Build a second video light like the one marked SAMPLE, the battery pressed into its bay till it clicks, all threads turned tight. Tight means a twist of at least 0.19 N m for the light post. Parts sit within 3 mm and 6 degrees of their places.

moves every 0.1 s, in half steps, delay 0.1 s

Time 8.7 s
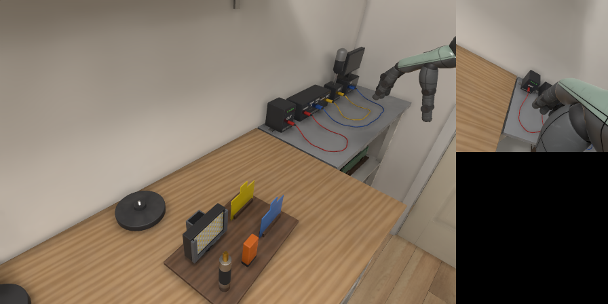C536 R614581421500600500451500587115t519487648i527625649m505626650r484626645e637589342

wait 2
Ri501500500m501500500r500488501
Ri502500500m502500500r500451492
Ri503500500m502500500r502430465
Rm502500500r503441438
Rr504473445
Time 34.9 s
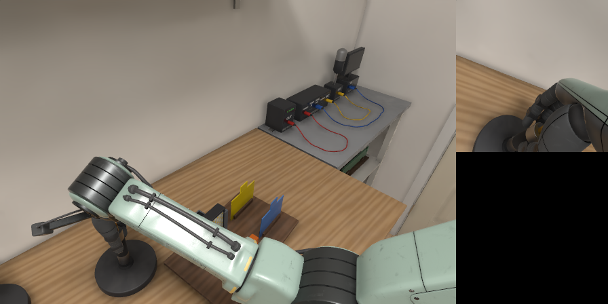C536 R443630349504600493456509590023t520534648i532577650m507576651r486552567e536589298

R497506503488428489500m501505499r500498509
R496506499488428489500t500498501r500499507
R497502497490428489500m500499500
R499502496493428488500t501501500r500500502
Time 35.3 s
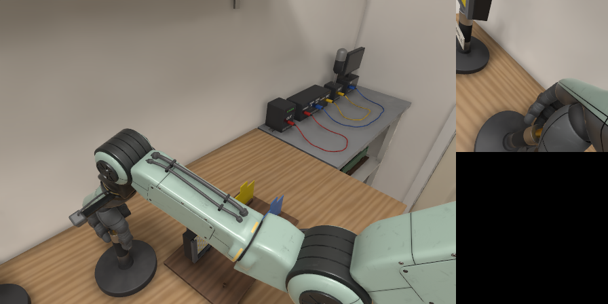C536 R443631350518598490418520553038t519527648i531584650m508585650r487549577e536586305

R499504498495426486500r500500501
R497504495495426485500r500500501
R497502495497426485500
R501502494501424488500
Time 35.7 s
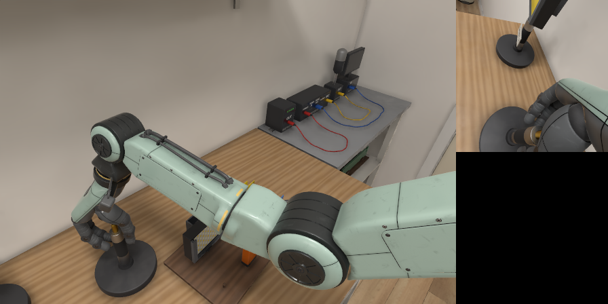C536 R443631349531595501405531500036t520528648i531584650m508584650r487548579e529576312

R501500494502422490500
R502500492502422492500
R503498495501422496500
R505500495500422500500
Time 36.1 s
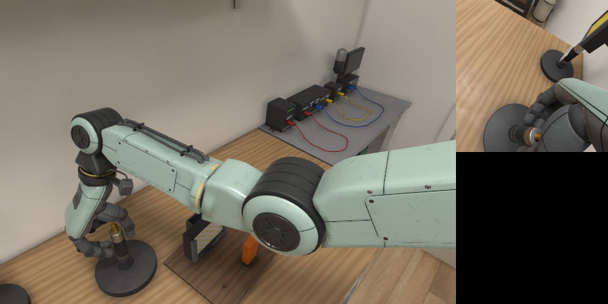C536 R443631349532592522424539448036t520528648i531584650m508584650r487549580e521565316

R505500497500422502500
R507500497500422500500
R507498497500422500500
R507500497500420498500
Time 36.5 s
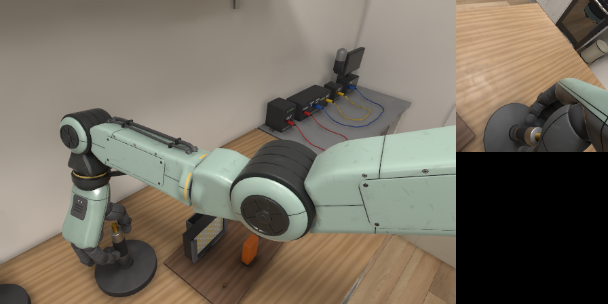C536 R443631349514592537467539414036t520528648i531584650m508584650r487549580e517560316

R506500499500418498500
R508498502500418500500
R508500502500420498500
R506500501500420498500
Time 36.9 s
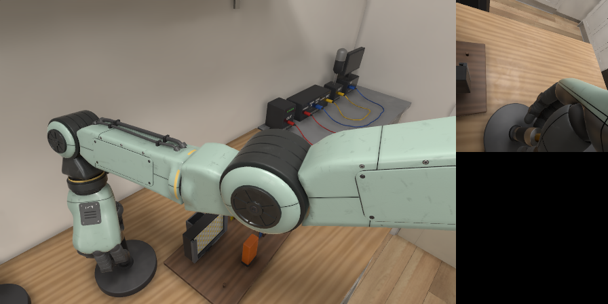C536 R444631349489592538524540411036t520528648i531584650m508584650r487549580e514556315

R505498503500426498500
R505500503500438500500
R501500502500464500500
R502500500500488498500
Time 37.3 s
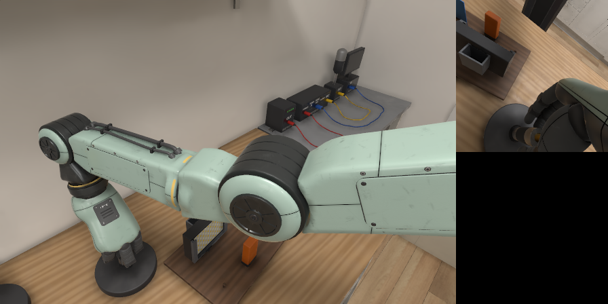C536 R444631349471592527567539437036t520528648i531584650m508584650r487549580e514558313

hold
R500500500
hold
hold
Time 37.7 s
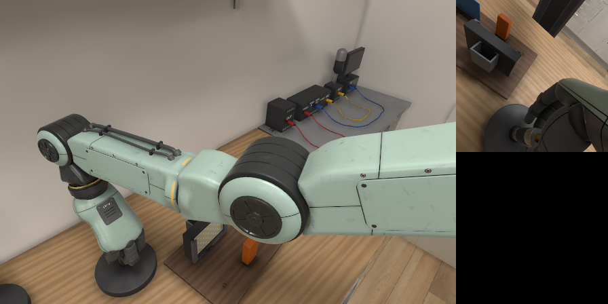C536 R444631349470592525571539441036t520528648i531584650m508584650r487549580e514557313

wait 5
Rt500503500i500496500m500496500
R502500500500502500500t500504500i500494500m500495500
Rt500504500m500495500
Rt500504500i500494500m500495500
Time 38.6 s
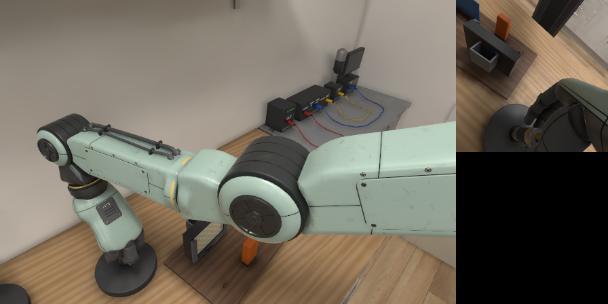C536 R444631349470592525570539441031t520530648i531581650m508581650r487549580e514557313

Rt500498500i500494500m500495500
R500500500i500494500m500495500
R500500500500502502500i500494500m500500499
R498500501500504502500t500507499i500497499m500497498
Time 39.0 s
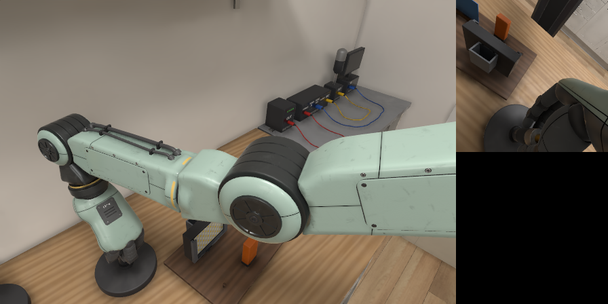C536 R445631349471592525570539440026t520530649i531574650m508576650r487549580e514557313

R498500501500514500500t501520495i498491496m500491496r500500497
R496500499500528500500t503529491i497487494m499486494r500500496
R494500499500550500500t503531490i497484494m499483493
R494500499502570500500r500500497
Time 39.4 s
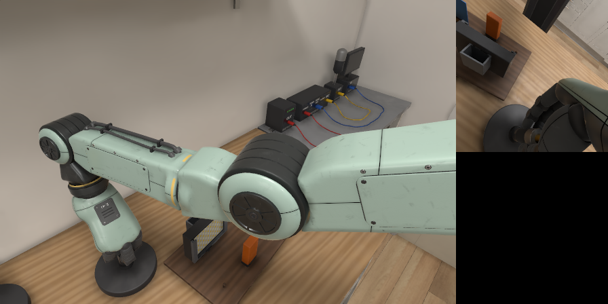C536 R445631349474592528563538432022t520533648i530572650m508576650r487549577e513556314

R492500498501580502500r500500497
R492500500503582503500r500500497
R492500500503582503500r500501497
R491500502503580503500m500482492r500501497
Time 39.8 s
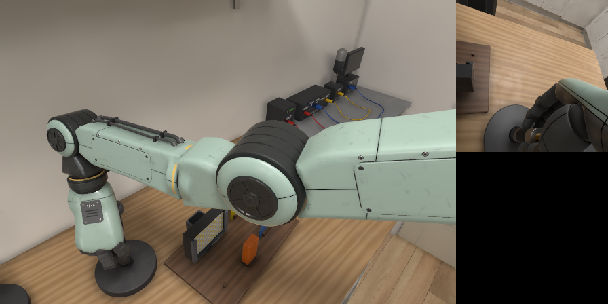C536 R444631349495593537516538409021t519534648i531572650m507577650r487549573e514554317

R491500504504578501500
R493500504506580499500r500501497
R493500504506580499500
R494500507504578499500
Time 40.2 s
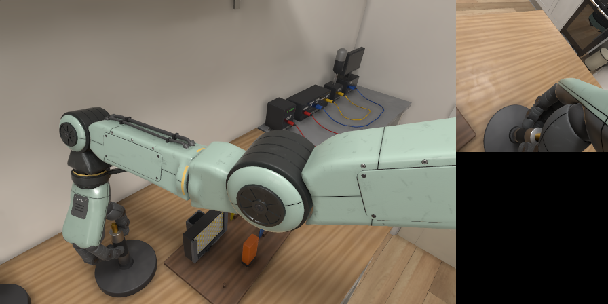C536 R444631349518593533460537417021t519534648i531572650m508577650r487550570e517559317

R496500509504578499500i497485494r500501498
R496500509507580497500
R498500510505580497500
R500500510503578497500
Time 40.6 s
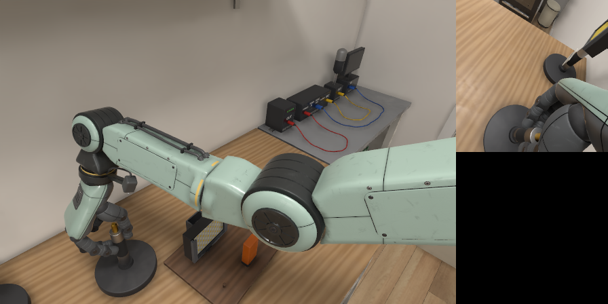C536 R443631349533593517419537455021t520534648i531572650m508577650r486551567e522566316

R500500510503576495500
R502500511503576495500
R504500511503576495500
R504500511501576494500
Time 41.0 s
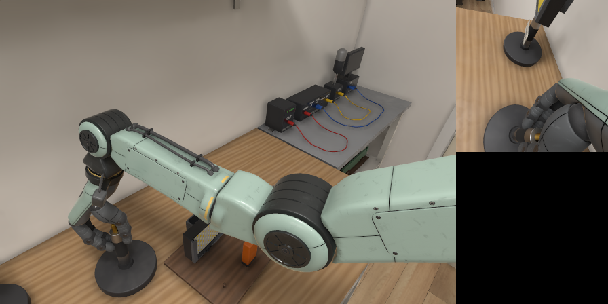C536 R443631349537593495408537508021t520534648i531572650m508577650r486551567e526573314

R504500509501576494500
R506500510499576496500
R506500510499576496500
R508500508499576494500
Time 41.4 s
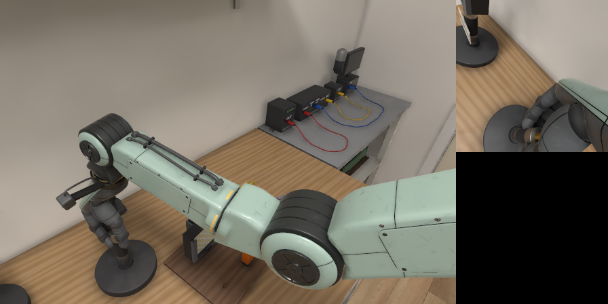C536 R443631350528593476428537558021t520534648i531572650m508577650r486551567e528577311

R508500508497578495500
R509500506497578495500
R509500504497576495500i498486495
R510500502495576497500
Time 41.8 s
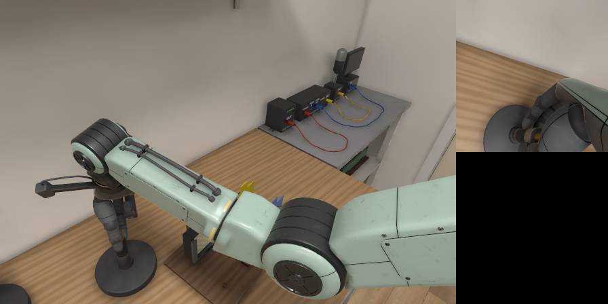C536 R443631350509593464473537589021t520534648i531572650m508577650r486551567e527577308

R510500502495576497500
R508500500495576497500i497487495m498481491
R508500500494576499500
R509500498494576499500
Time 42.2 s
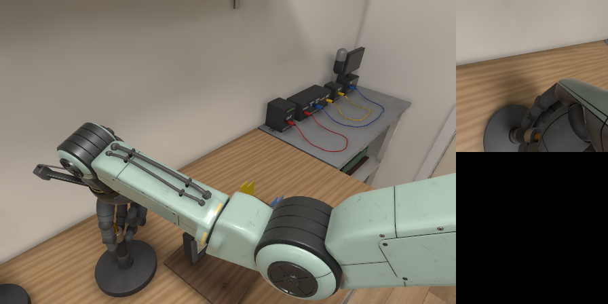C536 R444631350488593465527537589021t520534648i532571649m508577650r486551567e525575307

R509500498496576499500
R509500496496574501500
R507500496496574501500
R505500495494574501500
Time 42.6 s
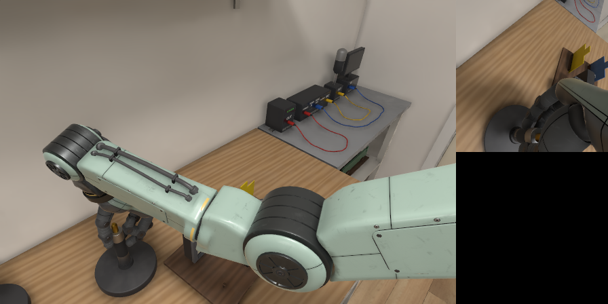C536 R444631350470593478571537559020t519534648i531571649m507576649r486551567e521571307

R505500495495572503500
R503500495495572503500
R503500495495570503500
R501500494497562503500
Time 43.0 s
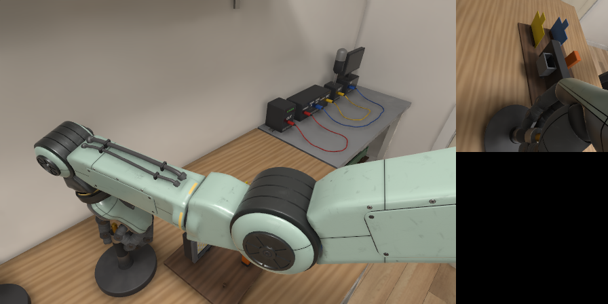C536 R444631350463593497592538512020t519534648i531571649m506576649r486551567e517564309

R501500496499536504500
hold
hold
Rt503522494i498491497m500486494
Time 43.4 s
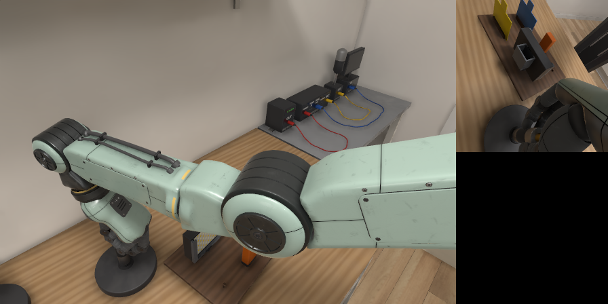C536 R444631350463593508591537484020t519534648i531571649m506576649r486551567e515561311

Rt501507498i499497499m500495498
R502500500499488504500t500499500i500501500m500501500
R501500502499474504500
R501500504499452504500m500502500
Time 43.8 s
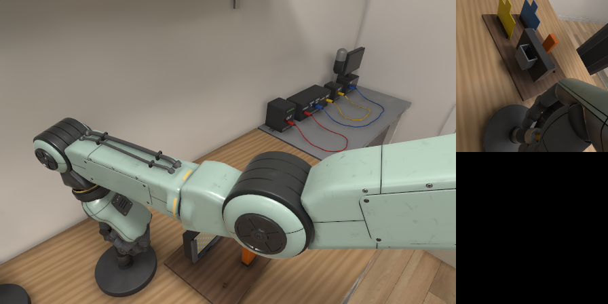C536 R445631350463593505592538490023t520532648i531573649m506576649r486551567e515561311

R499500504500434502500t499500500i500501500m500502500
R499500504500426502500t500498500i500503500m500504500
R499500504500426502500t499495500i500508500m500505500r500499504
R499502504502426500500t500495500i499511500m501505500r500498506
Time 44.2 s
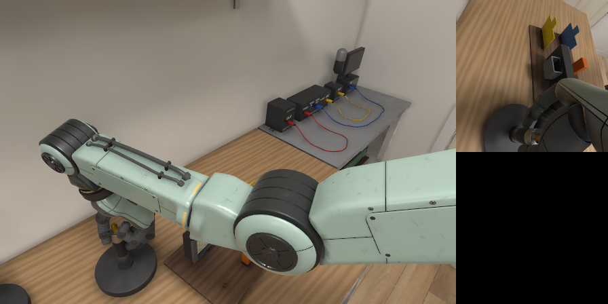C536 R444631350464592485585539534028t519530648i532575650m506580649r487551567e518567309

R497500505502426500500t500496500i499507500r500499506
R493500504500424500500t500500501r500499507
R493500504500424500500t500502500r500499506
R495500503501424502500r500499505
